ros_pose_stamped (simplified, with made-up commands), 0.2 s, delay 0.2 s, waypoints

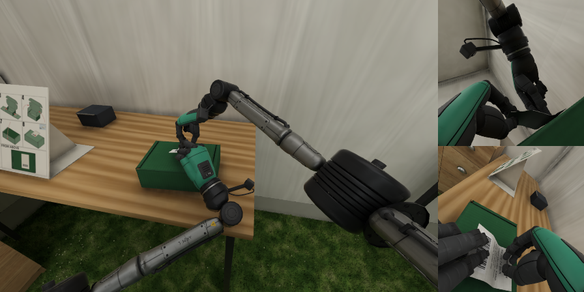R 667 103 879, 4 9 -100, 34 94 9, 5, tips 15 37 125, 23 56 125, 6 57 125, -10 40 66, -21 39 59. L 596 100 901, 72 65 -26, -25 -10 -96, 0, tips 14 -40 124, 23 -49 125, 5 -52 125, -10 -43 56, -22 -42 51. Base. Head 0 21. Camera 205 0 1204, 81 0 -59, 0 -100 0
right_pose: {position: {x: 0.6668, y: 0.1028, z: 0.8792}, orientation: {x: 0.173, y: 0.984, z: 0.045, w: 0.011}}
right_gripper: {position: 0.0049}
right_thumb: {thumb_x: 0.0150, thumb_y: 0.0366, thumb_z: 0.1247}
right_index: {index_x: 0.0233, index_y: 0.0564, index_z: 0.1253}
right_middle: {middle_x: 0.0062, middle_y: 0.0565, middle_z: 0.1252}
right_ring: {ring_x: -0.0097, ring_y: 0.0400, ring_z: 0.0657}
right_little: {little_x: -0.0212, little_y: 0.0391, little_z: 0.0595}
left_pose: {position: {x: 0.5960, y: 0.0995, z: 0.9013}, orientation: {x: -0.709, y: 0.356, z: -0.222, w: 0.567}}
left_gripper: {position: 0.0000}
left_thumb: {thumb_x: 0.0143, thumb_y: -0.0398, thumb_z: 0.1237}
left_index: {index_x: 0.0228, index_y: -0.0485, index_z: 0.1250}
left_middle: {middle_x: 0.0054, middle_y: -0.0519, middle_z: 0.1246}
left_ring: {ring_x: -0.0101, ring_y: -0.0433, ring_z: 0.0557}
left_little: {little_x: -0.0221, little_y: -0.0416, little_z: 0.0505}
base: {forward: 0.0000, left: 0.0000, turn_left: 0.000}
head: {pan: -0.001, tilt: 0.375}

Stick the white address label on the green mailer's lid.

right_pose: {position: {x: 0.6665, y: 0.1029, z: 0.8754}, orientation: {x: 0.180, y: 0.983, z: 0.046, w: 0.014}}
right_gripper: {position: 0.0050}
right_thumb: {thumb_x: 0.0154, thumb_y: 0.0358, thumb_z: 0.1244}
right_index: {index_x: 0.0233, index_y: 0.0566, index_z: 0.1254}
right_ring: {ring_x: -0.0097, ring_y: 0.0400, ring_z: 0.0656}
right_little: {little_x: -0.0204, little_y: 0.0392, little_z: 0.0593}
left_pose: {position: {x: 0.5961, y: 0.0997, z: 0.9016}, orientation: {x: -0.709, y: 0.356, z: -0.222, w: 0.567}}
left_thumb: {thumb_x: 0.0193, thumb_y: -0.0578, thumb_z: 0.1167}
left_index: {index_x: 0.0226, index_y: -0.0452, index_z: 0.1229}
left_middle: {middle_x: 0.0050, middle_y: -0.0438, middle_z: 0.1202}
left_ring: {ring_x: -0.0102, ring_y: -0.0434, ring_z: 0.0556}
left_little: {little_x: -0.0216, little_y: -0.0416, little_z: 0.0509}
base: {forward: 0.0008, left: 0.0000, turn_left: 0.000}
head: {pan: 0.002, tilt: 0.378}
